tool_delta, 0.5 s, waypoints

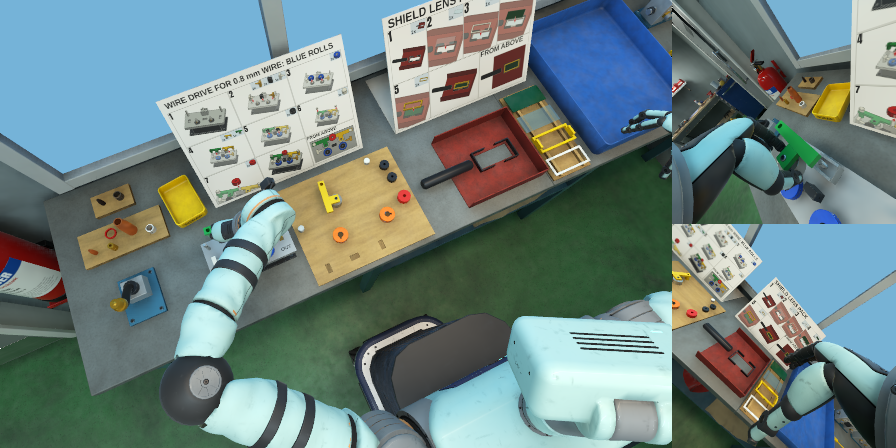R 543 619 333, 0 100 0, -42 0 91, 81, tips 13 -10 103, 18 89 104, 3 89 105. L -218 819 236, -3 100 9, 99 2 15, 13, tips 12 -21 104, 13 -57 105, 6 -37 53. Base. Camera 966, 0 95 31, 100 0 0

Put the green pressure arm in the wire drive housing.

R500500500500500500500 L490475518501501489487t505467486i506532485m500500500 B500500500
